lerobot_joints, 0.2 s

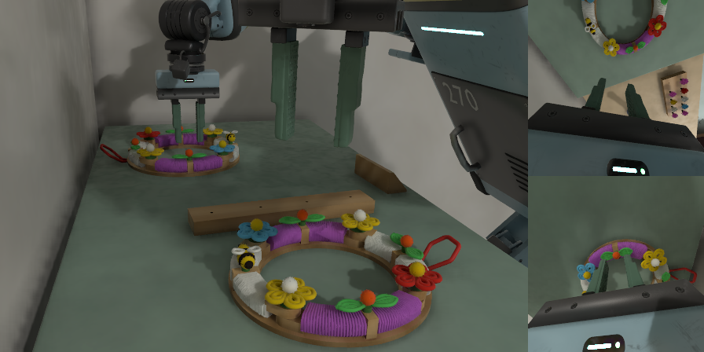R joints 135 41 -110 96 -81 77 -45, 551 -227 76, 0 1 -100, 99 13 0, 29. L joints 139 63 -86 116 105 -103 116, 444 305 220, 1 0 -100, -87 49 -1, 36. Torso joints 324. Base. Camera 533 656 305, -13 -93 -33, -99 14 2
{"right_j1.pos": 135.3, "right_j2.pos": 40.9, "right_j3.pos": -110.1, "right_j4.pos": 96.0, "right_j5.pos": -81.4, "right_j6.pos": 77.2, "right_j7.pos": -44.8, "right_grip.pos": 26, "left_j1.pos": 138.8, "left_j2.pos": 62.5, "left_j3.pos": -85.7, "left_j4.pos": 115.9, "left_j5.pos": 105.1, "left_j6.pos": -103.0, "left_j7.pos": 115.7, "left_grip.pos": 33, "t1.pos": 324.2, "forward.pos": 0.0, "left.pos": 0.0, "turn_left.pos": 0.0}

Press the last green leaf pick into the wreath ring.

{"right_j1.pos": 140.4, "right_j2.pos": 43.6, "right_j3.pos": -109.5, "right_j4.pos": 98.4, "right_j5.pos": -78.1, "right_j6.pos": 81.0, "right_j7.pos": -45.5, "right_grip.pos": 26, "left_j1.pos": 138.8, "left_j2.pos": 62.6, "left_j3.pos": -85.8, "left_j4.pos": 115.9, "left_j5.pos": 105.1, "left_j6.pos": -102.9, "left_j7.pos": 115.7, "left_grip.pos": 33, "t1.pos": 324.8, "forward.pos": 0.0, "left.pos": 0.0, "turn_left.pos": 0.0}
